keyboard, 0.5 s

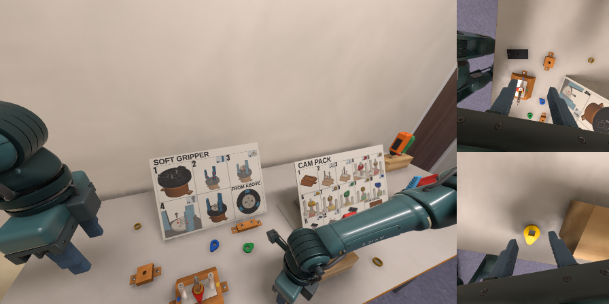R 156 543 175, 0 100 0, 74 0 67, 51. L -238 284 152, 0 100 1, -29 -1 96, 50. Base. Head -8 32. Camera 593, 0 53 85, 100 0 0

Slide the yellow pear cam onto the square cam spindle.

R> a1 f32 s1
